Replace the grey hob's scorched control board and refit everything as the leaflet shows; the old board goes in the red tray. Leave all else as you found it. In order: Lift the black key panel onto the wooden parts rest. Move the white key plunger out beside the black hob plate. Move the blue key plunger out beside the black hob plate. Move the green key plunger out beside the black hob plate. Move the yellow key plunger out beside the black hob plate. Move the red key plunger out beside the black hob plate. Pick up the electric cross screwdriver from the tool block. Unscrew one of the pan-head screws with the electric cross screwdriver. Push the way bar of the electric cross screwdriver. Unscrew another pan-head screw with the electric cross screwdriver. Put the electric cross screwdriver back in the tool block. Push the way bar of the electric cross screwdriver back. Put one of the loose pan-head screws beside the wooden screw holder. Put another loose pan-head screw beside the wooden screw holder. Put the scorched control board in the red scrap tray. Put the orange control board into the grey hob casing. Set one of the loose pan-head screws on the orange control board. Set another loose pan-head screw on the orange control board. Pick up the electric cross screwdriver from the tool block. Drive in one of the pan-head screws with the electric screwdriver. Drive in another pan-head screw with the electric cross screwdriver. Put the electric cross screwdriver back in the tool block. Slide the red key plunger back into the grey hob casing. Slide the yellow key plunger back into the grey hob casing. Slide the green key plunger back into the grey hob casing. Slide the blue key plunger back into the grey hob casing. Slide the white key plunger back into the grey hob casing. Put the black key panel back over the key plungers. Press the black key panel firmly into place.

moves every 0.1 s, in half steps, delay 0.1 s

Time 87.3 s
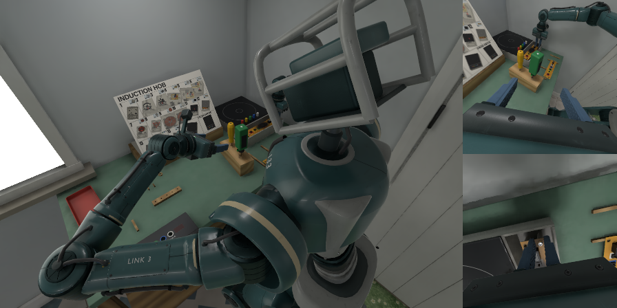C543 R558678506500600500562500422017e605603451 L483619394553549569580500439086e425607288

hold
hold
hold
hold
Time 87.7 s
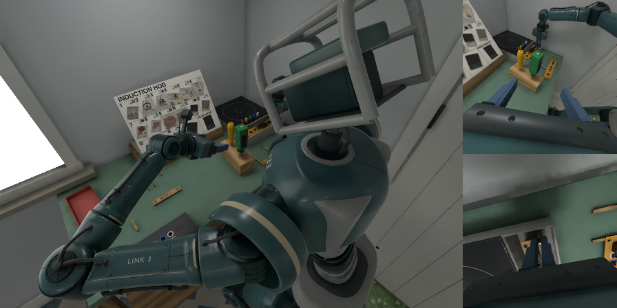C543 R558678506500600500562500421008e605603451 L483619394553549569580500439086e425607288

hold
R500498500
R500492500
R500490500
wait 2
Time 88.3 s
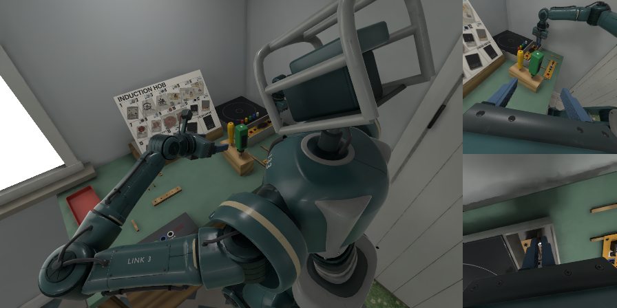C543 R558677506500600500562500421008e606602451 L483619394553549569580500439086e425607288

hold
R500486500
R498468498
R491450494500498500500
R477440486500494500500
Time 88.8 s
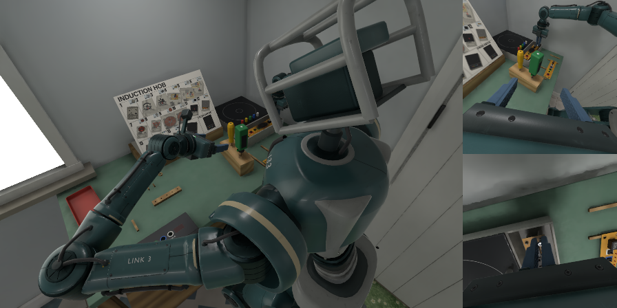C543 R558673506500600500562500421008e606602450 L483619394553549569580500439086e425607288

R449448469500490500500
R422462454500486500500e473482509
R409470448500484500500e463480511
R409472448498484500500e456484513
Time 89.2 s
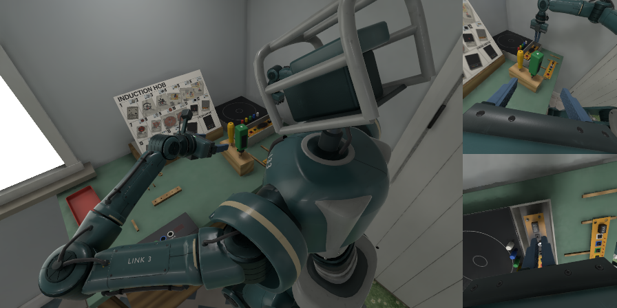C543 R547662499500600500567500426008e605598451 L484619394553549569580500439086e425607288

R409476450498486500500e451486511
R407478451500486500500
R405478451500484500500
R405480451498484502500
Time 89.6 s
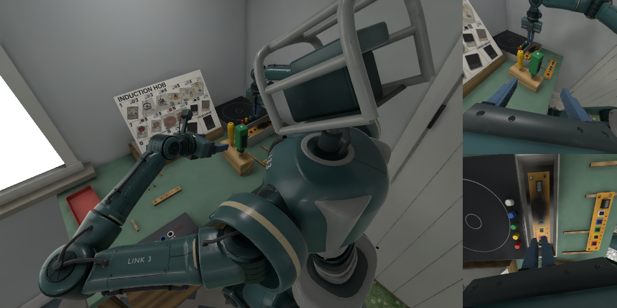C543 R527657488500600500575500434008e594595454 L484619394553549569580500439086e425607288

R407484451498486502500
R409486448500486500500e425488502
R408488446500484500500e424484496
R408492444500482500500
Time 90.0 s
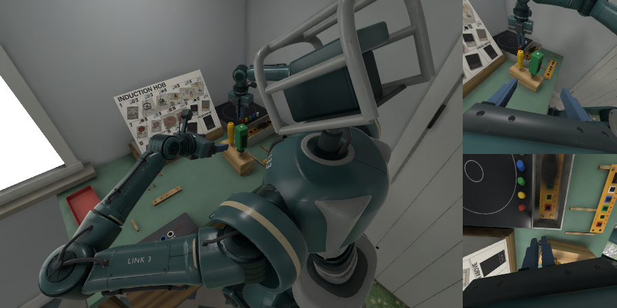C543 R507653477500600500582500443008e578593455 L483619394553550569580500439086e425607288

R411498442500482502500
R415502437500482502500
R420508432500482500500
R424514425500480500500e431500479
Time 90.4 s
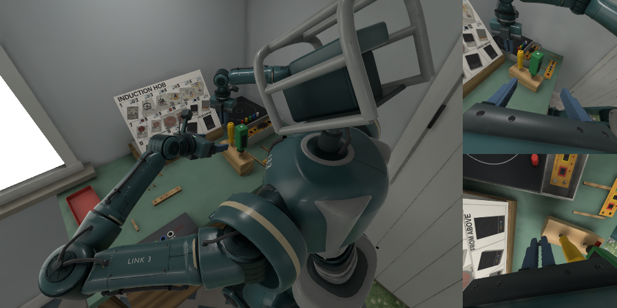C543 R487652464500600500589500455008e561592452 L483619394553549569580500439086e425607288

R435524419500478502500
R449534414500478502500
R469546412500478500500
R485554413500480500500
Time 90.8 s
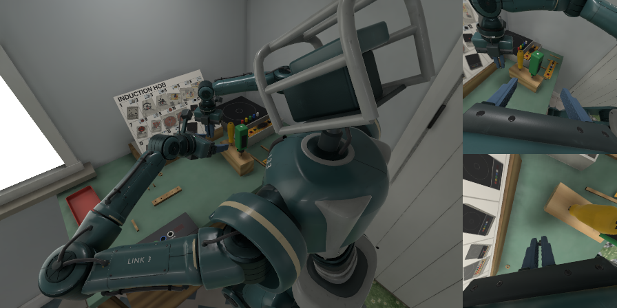C543 R473657447500600500595500470008e548594448 L483619394553549569580500439086e425607288

R496568427498484500500e484522493
R502580447498488500500
R501572471500492500500
R500552490
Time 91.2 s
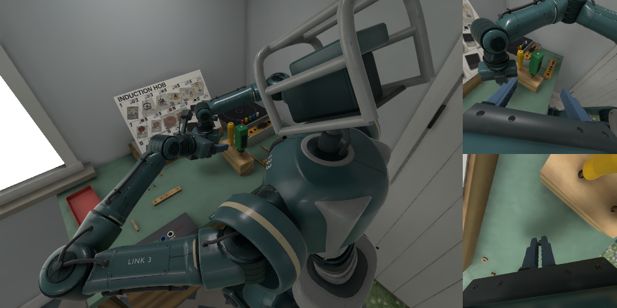C543 R471672431500600500598500482008e543599446 L483619394553549569580500439086e425607288

R500528500
hold
hold
hold
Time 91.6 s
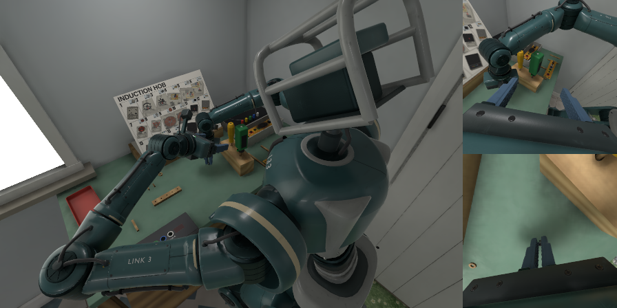C543 R471679429500600500599500484008e542603445 L483619394553549569580500439086e425607288

B501502502
B502507508
B504515516
B506522524
R500500498 B507527531
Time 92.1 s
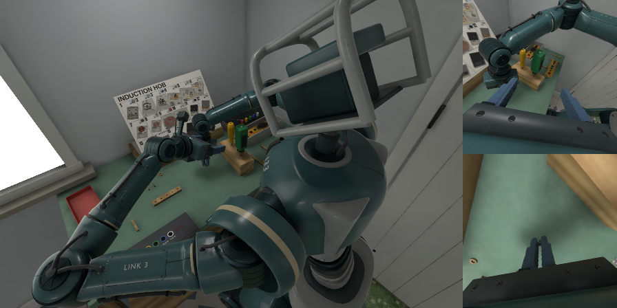C543 R466679426500600500599500486008e536603443 L479619391551550570581500441086e423607283

B508531535
B509532536
B508531535
B507529532
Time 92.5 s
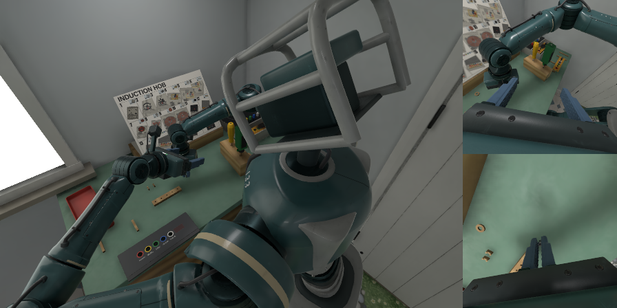C543 R445679409500600500600500496008e513603434 L462619375544549575587500450086e417607263

B507525527
B505518520
B503510512
hold
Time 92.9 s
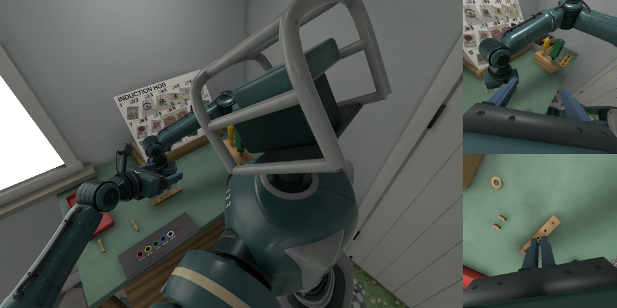C543 R429679394500600500600500505008e495603424 L448619361537549579590500457086e413607246

hold
hold
hold
hold
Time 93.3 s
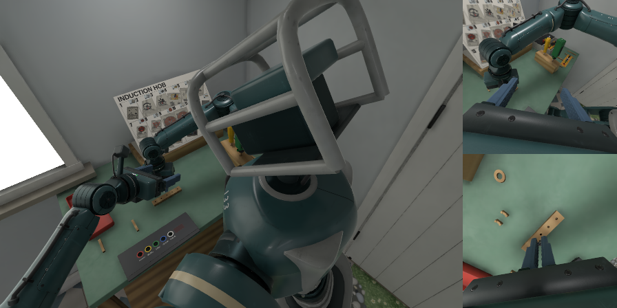C543 R428679393500600500600500505008e494603423 L448619361537549579591500458086e413607245

R502510502
R503520504
R503524504
R500522502
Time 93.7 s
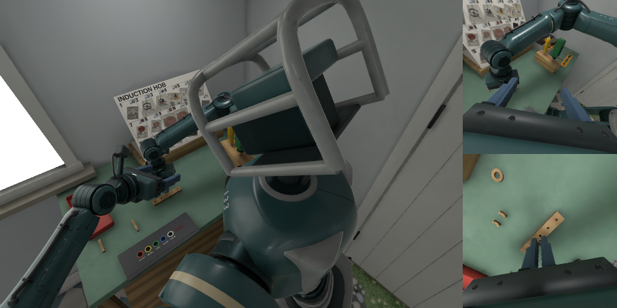C543 R428681393500600500600500505008e494605423 L448619360537549579591500458086e413607245

R500520500
R500516500
hold
hold
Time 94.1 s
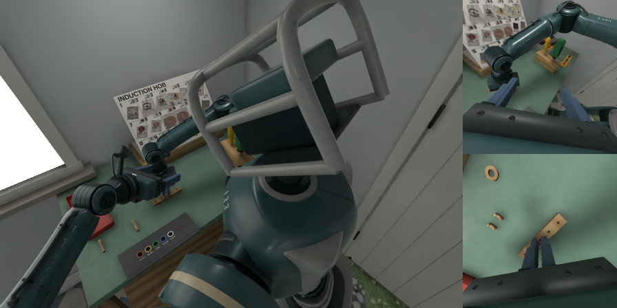C543 R428685393500600500600500505008e493607423 L448619360536549579591500458086e413607245

hold
R500500500
R500492500
R500492502
R500494502
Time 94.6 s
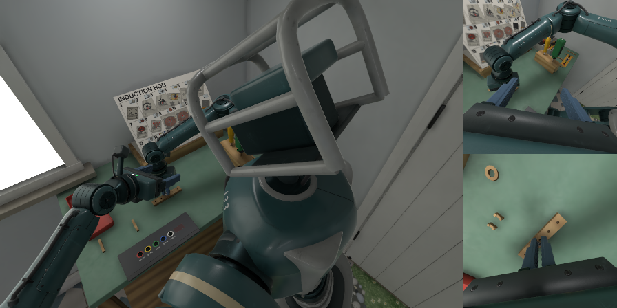C543 R428685393500600500600500505008e493606423 L447619360537549579591500458086e413607244

R500500502
R500504502
R500510500
R500512500
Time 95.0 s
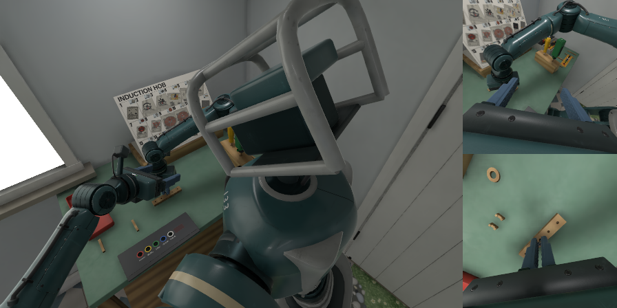C543 R428684393500600500600500505008e494606423 L448619360536549579591500458086e413607245

hold
R500502500
hold
hold
R500500500500500500510
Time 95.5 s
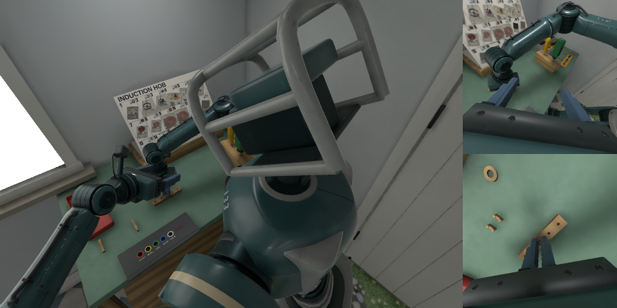C543 R428686393500600500600500505008e494607423 L448619360536549579591500458086e413607245

R500500500500500500509
hold
hold
R500490500
R500474500
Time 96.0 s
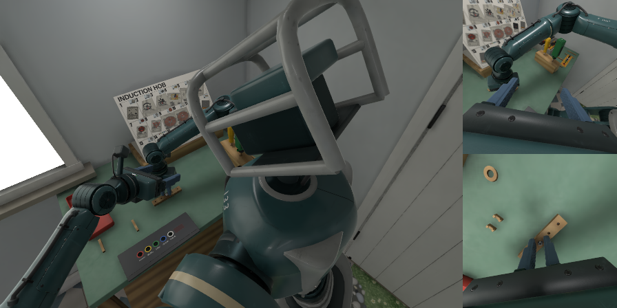C543 R428686393500600500600500505017e494607423 L448619360537549579591500458086e413607245

R506456509500502500500
R517444527500506500500e525464524
R532444549500510500500e545462534
R546458569500514500500e563472543
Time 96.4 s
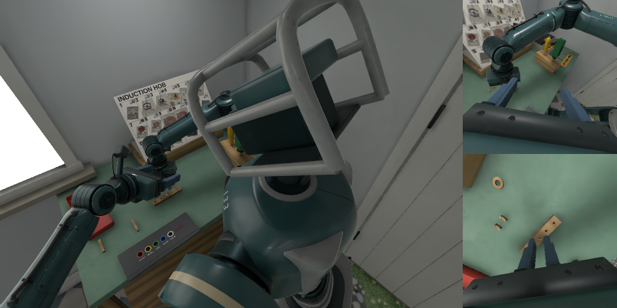C543 R430677396500600500600500503017e497602426 L447619360537549579591500458086e413607244

R554468581500518498500e571482543
R555470585500520498500e570484537
R555470583500518500500e572486533
R555468585500518500500e573488529
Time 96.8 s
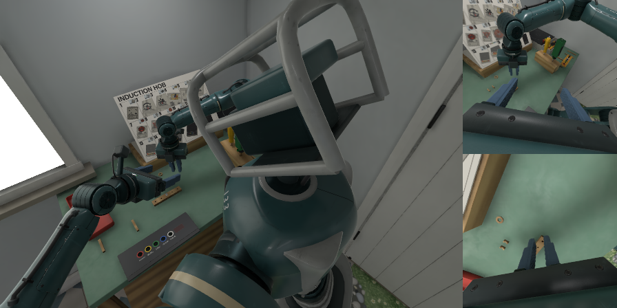C543 R441669413500600500600500490017e511597435 L448619360537549579591500458086e413607245

R555468585500520500500e572486523
R557470583500522500500
R559470582500522498500
R559472582500522498500
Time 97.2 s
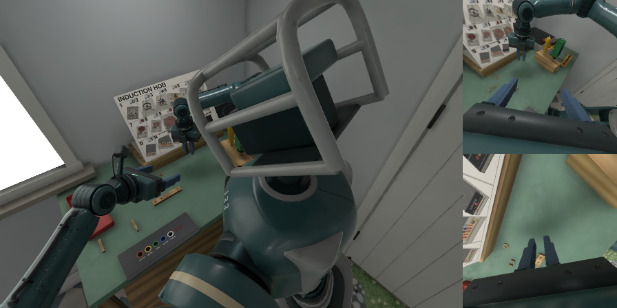C543 R453662431499600500597501475017e528595441 L448619360537549579591500458086e413607244

R561474582502524500500
R565476581502524500500
R568480579500524500500e557494501
R572484576500524498500
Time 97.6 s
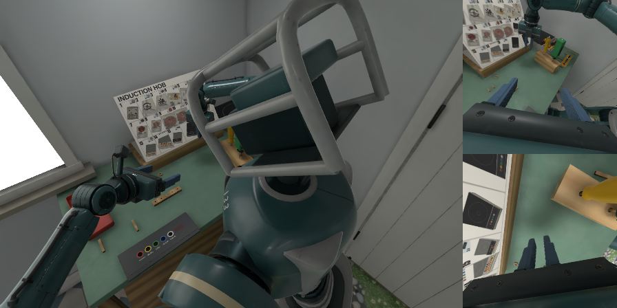C543 R467656449500600500591500459017e542595442 L448619360537549579591500458086e413607244

R575490573500526498500
R578498568500526500500
R584504563502524500500
R586510557502524500500
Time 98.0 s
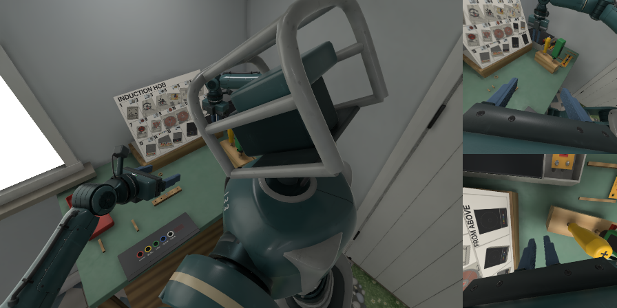C543 R483654465500600499581500442017e555596442 L448619360537549579591500458086e413607245

R589518552500524500500
R593526547500522498500
R587534540500520498500
R582548533500518500500
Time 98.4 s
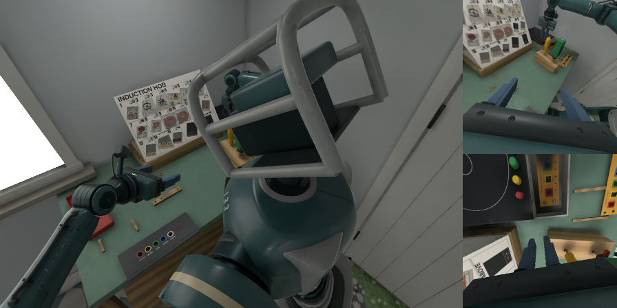C543 R503658477500600500570500428017e568600439 L448619360537549579591500458086e413607245

R559554523502514500500
R529550511
R506536501
R500516498500500500500
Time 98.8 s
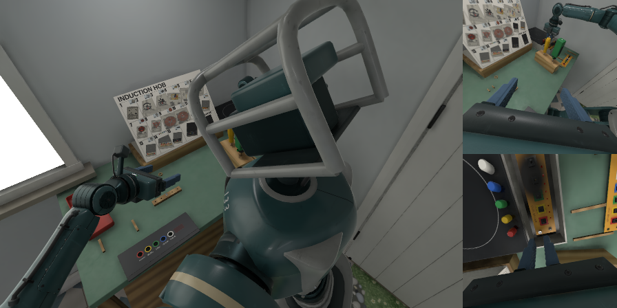C543 R516668482500600500562500422017e575603437 L448619360537549579591500458086e413607245

hold
R498500500
hold
R500508500
R502524502
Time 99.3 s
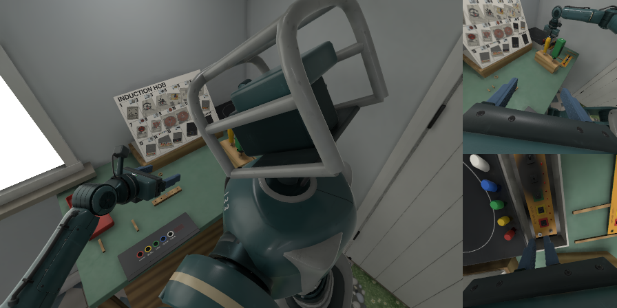C543 R515671482500600500562500422017e575603437 L448619360536549579591500458086e413607245

R502534502500502500500e493496503
R502534502
R502524502
hold
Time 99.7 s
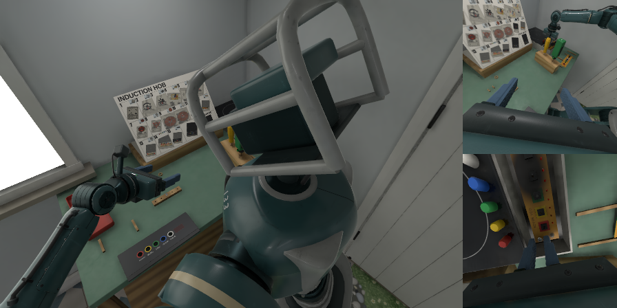C543 R516677482500600500562500421017e574602437 L448619360536549579591500458086e413607245

R500502500
hold
hold
hold
R500500500500500500483
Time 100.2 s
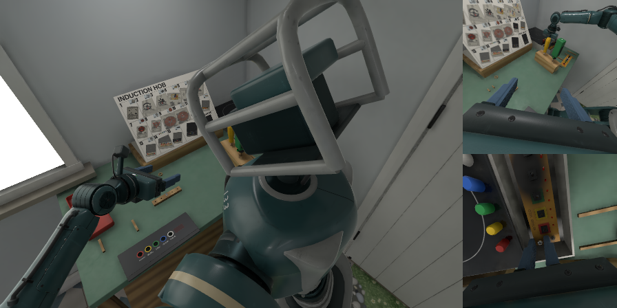C543 R516678482500600500562500421017e573603437 L448619360537549579591500458086e413607244

hold
hold
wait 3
R500498500
R500494500
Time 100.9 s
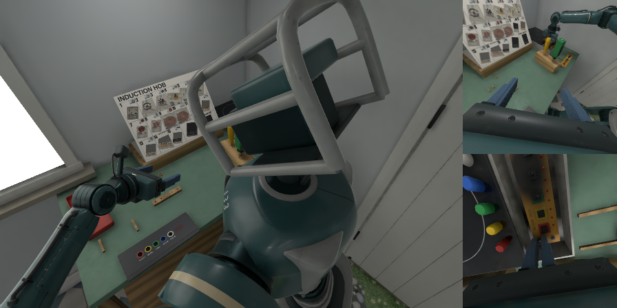C543 R516678482500600500562500421008e573603437 L448619360536549579591500458086e413607244

R500490500
hold
R500498500
hold
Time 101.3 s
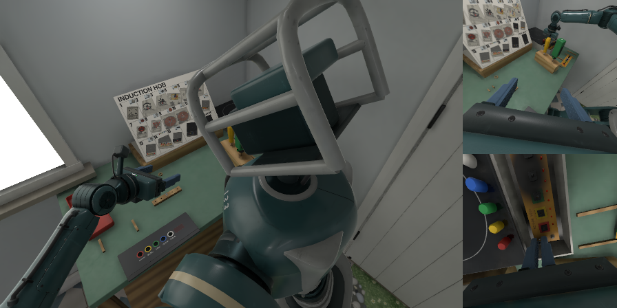C543 R516677482500600500562500421008e574603437 L448619360537549579591500458086e413607244

hold
R500484500
R498466500
R493446497500498500500
R482432491500494500500
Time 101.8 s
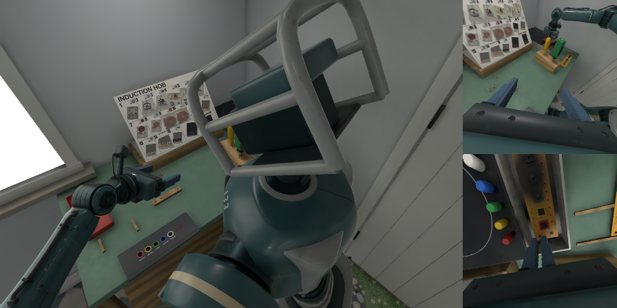C543 R516672482500600500562500421008e574602437 L448619360537549579591500458086e413607244

R453436477500486500500
R421450462500478498500
R407462453500476498500e444480517
R408470446498474500500e446478515
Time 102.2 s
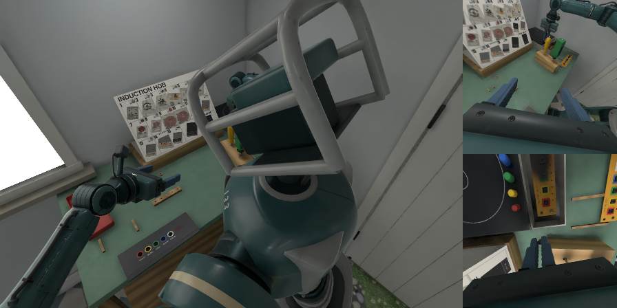C543 R503659476500600500571500430008e571600438 L448619360536549579591500458086e413607244

R411478440498474502500
R412486435500472500500
R417496430500472500500
R420502424498474500500
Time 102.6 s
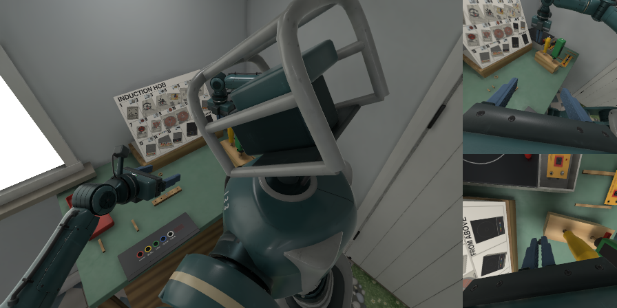C543 R484655463501600500584500446008e558596442 L448619360536549579591500458086e413607245

R424508421498474500500e440486504
R427512418500474502500
R433518415500474502500
R437524414500474500500
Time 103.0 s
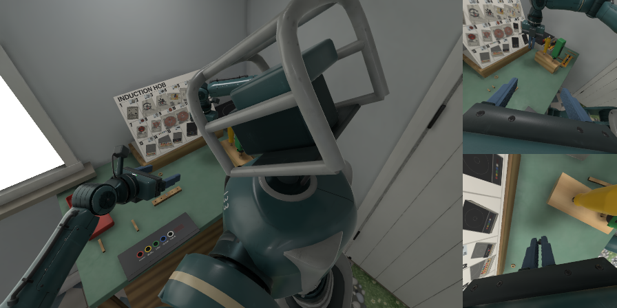C543 R468657445500600500593500463008e544594442 L448619360536549579591500458086e413607245

R439526414498474500500
R440528412498474500500e431498489
R442528411500476502500
R444528411500476502500
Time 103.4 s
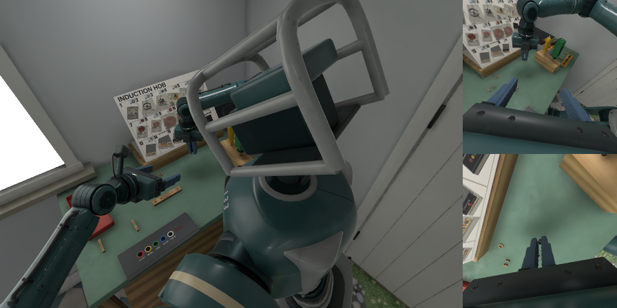C543 R454663426501600500598499482008e529595441 L448619360536550579591500458086e413607245

R444530411500476500500
R445532413500478500500
R453546424498480500500
R462558440498484500500e439524469
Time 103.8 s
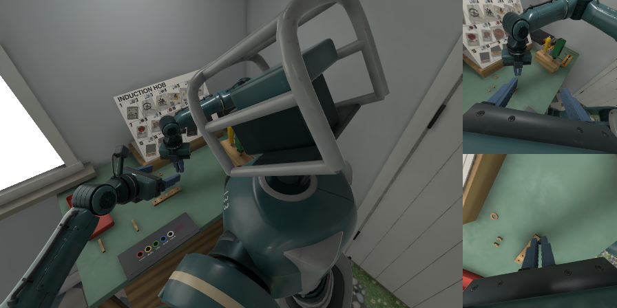C543 R442670406500600500600500500008e512597435 L448619360536550579591500458086e413607245

R477560466500490502500
R492550489
R502530500
R500510502
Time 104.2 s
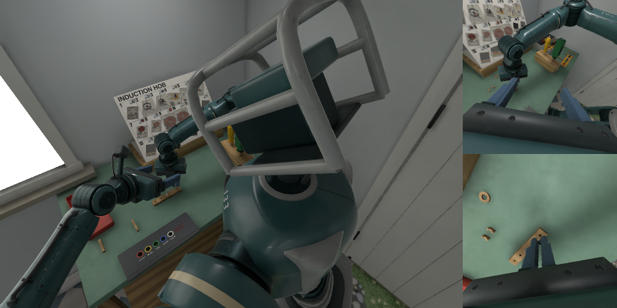C543 R438682400500600500600500506008e503603431 L448619360536550579591500458086e413607244

hold
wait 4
R500498502
hold
hold
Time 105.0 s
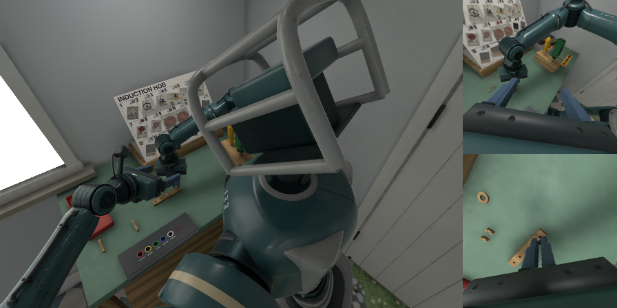C543 R438682401500600500600500506008e503603431 L448619360536549579591500458086e413607244

hold
R502510500
R502520498
R500522498
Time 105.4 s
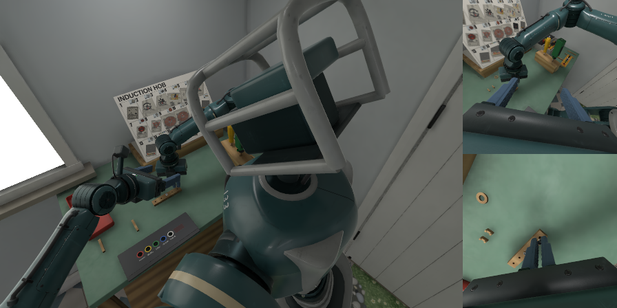C543 R439683400500600500600500506008e503604431 L448619360536549579591500458086e413607244

R500518500
hold
hold
R500500500
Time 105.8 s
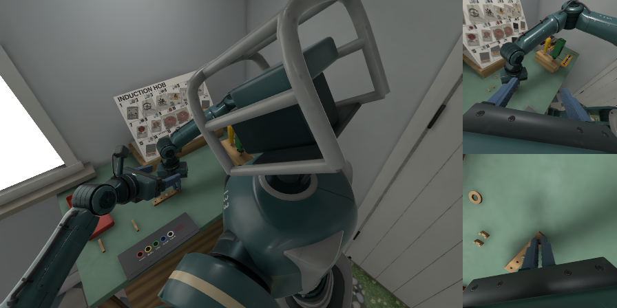C543 R439686400500600500600500506008e503606430 L448619360536549579591500458086e413607244

hold
R500500500500500500540
R500500500500500500540
R500500500500500500540
R500500500500500500537
hold
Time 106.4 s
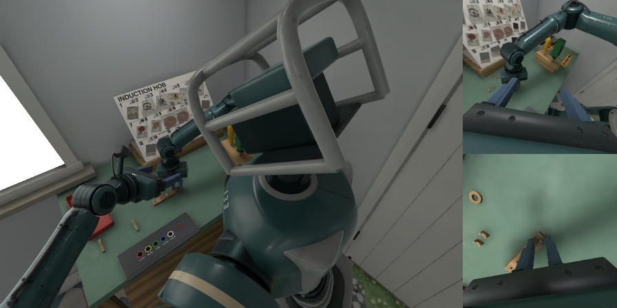C543 R439686400500600500600500506026e503606430 L448619360536549579591500458086e413607244

hold
hold
hold
R500496500
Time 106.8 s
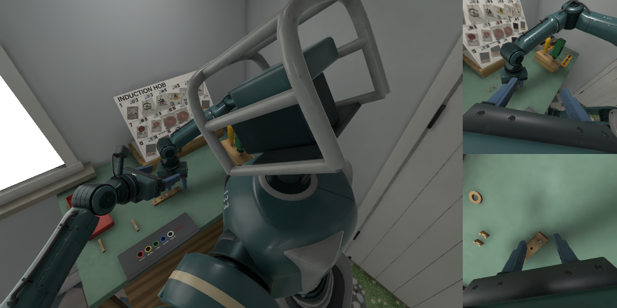C543 R439686400500600500600500506054e503606430 L448619360536549579591500458086e413607244

R500482500
R501464504
R509446517502504500500
R519438535504508499500
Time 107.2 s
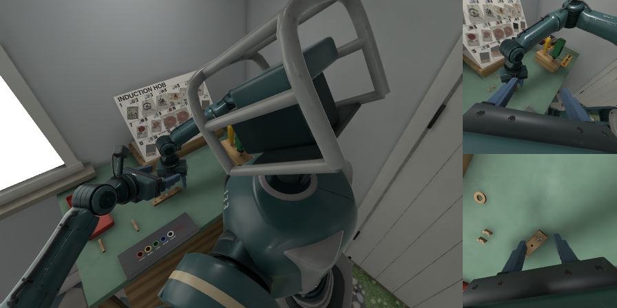C543 R439682401500600500600500506054e504604431 L448619360537549579591500458086e413607244

R532448561506512499500e543464522
R544464581508514498500
R548470591508516498500
R546470593510520498500
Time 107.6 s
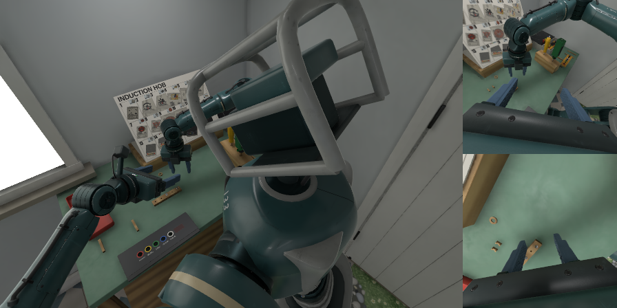C543 R445671413500600505600500498054e514597436 L448619360537549579591500458086e413607244

R544468593512520498500
R544468593512520498500e551480513
R544468593512522498500
R544468593512522498500
